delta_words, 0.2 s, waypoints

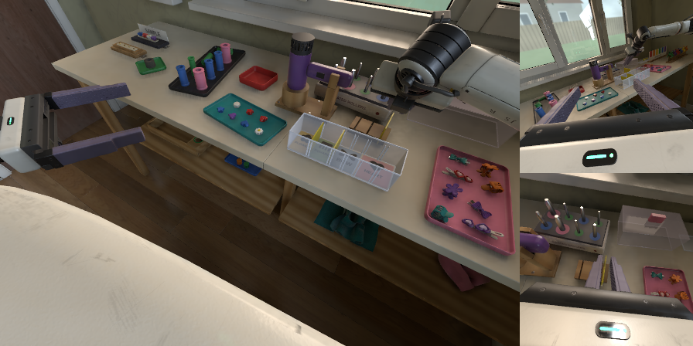R 336 321 461, 40 71 58, 83 0 -56, 18. L -237 243 336, 88 7 48, 47 6 -88, 128. Base. Head 25 52. Camera 423, 0 78 62, 100 0 0

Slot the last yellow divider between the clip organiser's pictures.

R left 1 down 17 near 1 L right 0 B500500500
